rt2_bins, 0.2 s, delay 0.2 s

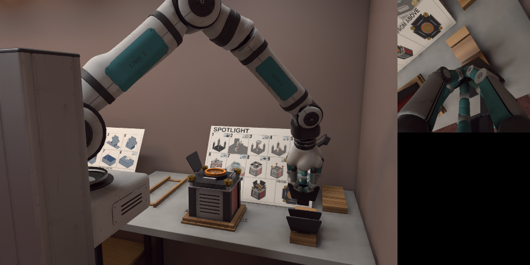R 563 -415 937, 37 0 -93, -93 0 -37, 9, tips 0 -8 147, 10 -2 149, 8 13 147, -7 12 147, -11 -3 147. Base. Camera -399 -443 1262, 92 36 -17, 36 -93 -1

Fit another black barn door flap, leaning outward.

0 117 162 150 128 128 128 255 128 128 128 128 128 128 128 128 128 128 128 128 128 128 128 128 128 128
